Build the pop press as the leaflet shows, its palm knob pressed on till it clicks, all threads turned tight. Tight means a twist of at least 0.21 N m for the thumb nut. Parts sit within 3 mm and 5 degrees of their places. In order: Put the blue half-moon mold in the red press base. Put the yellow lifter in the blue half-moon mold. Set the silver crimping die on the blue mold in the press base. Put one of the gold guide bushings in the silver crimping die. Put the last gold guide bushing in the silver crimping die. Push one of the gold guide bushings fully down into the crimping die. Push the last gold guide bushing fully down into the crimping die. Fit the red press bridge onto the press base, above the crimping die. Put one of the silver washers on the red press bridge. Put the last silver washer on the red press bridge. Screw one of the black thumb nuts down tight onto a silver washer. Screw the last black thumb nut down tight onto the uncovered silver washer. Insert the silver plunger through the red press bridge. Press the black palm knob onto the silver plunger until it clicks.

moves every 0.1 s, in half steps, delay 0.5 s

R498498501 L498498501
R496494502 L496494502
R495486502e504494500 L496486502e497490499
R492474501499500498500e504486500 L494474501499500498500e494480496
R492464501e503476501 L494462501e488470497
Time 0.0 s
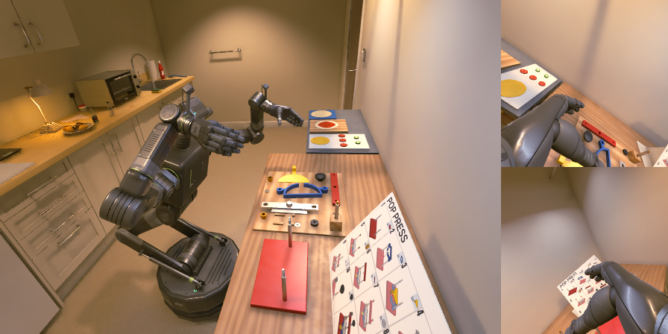C530 R482579430592539507515481403096t515488623i521606624m504606625r487607622l472604602e399611398 L535619551526538411406487467096t515512623i521394624m504394625r487393622l472396602e489663628

R492458501e499466503 L494456501e486462498
R495450502e498458505 L496450502e485454496
R496444502e496452506 L496444502e487448495
R498440501e497450508 L498440501e488446492
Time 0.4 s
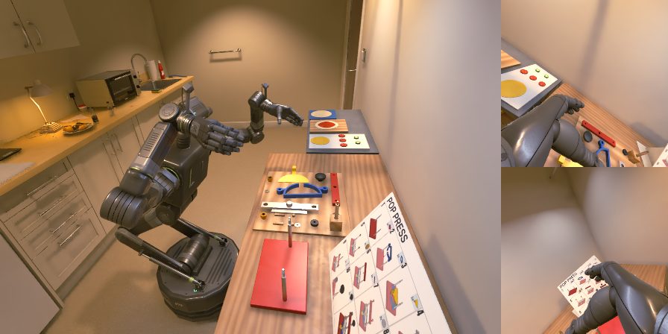C530 R481578430592539507515481403096t515488623i521606624m504606625r487607622l472604602e399611399 L535617551526538411406487467096t515512623i521394624m504394625r487393622l472396602e489663627

R498444501e494452507 L498444501e487448495
R498448501499500498500e492454506 L498448501e485452496
R498452501e491454504 L498450501e486452498
R497450499e492454506 L499450498e488452497
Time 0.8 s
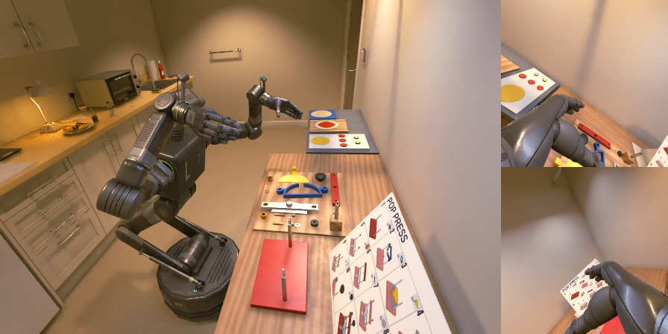C530 R480569431592539507515481403096t515488623i521606624m504606625r487607622l472604602e399604399 L534608551526537411406488467096t515512623i521394624m504394625r487393622l472396602e486655627

R497452499e494454505 L499452498e488454497
R499456498e494456505 L498456501e488456497
R500454500e494454505 L498454501e486456498
R500450500e494452507 L498450501e489452496
